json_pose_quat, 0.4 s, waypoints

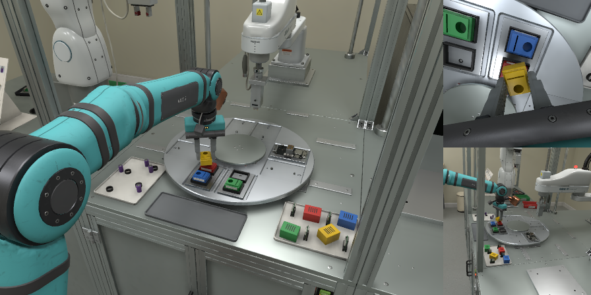R 770 -257 97, 0 0 -100, -13 99 0, 33. Base. Camera -47 -308 647, 84 0 -54, 0 -100 0
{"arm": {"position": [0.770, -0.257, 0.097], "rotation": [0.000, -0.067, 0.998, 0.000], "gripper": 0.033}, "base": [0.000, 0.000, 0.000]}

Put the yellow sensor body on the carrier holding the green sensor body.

{"arm": {"position": [0.747, -0.327, 0.099], "rotation": [0.000, -0.419, 0.908, 0.001], "gripper": 0.022}}
